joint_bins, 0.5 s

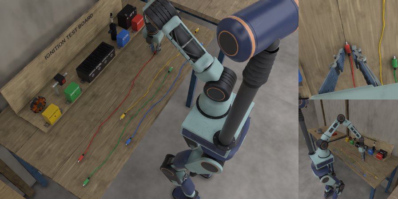R joints -6 46 -39 106 31 33 39, 475 -251 855, 2 -21 -98, -100 -6 0, 24. Torso joints 363. Base. Camera -104 743 2078, 29 -47 -83, -85 -53 0

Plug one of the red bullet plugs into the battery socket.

131 134 132 126 131 125 127 44 128 128 128 128
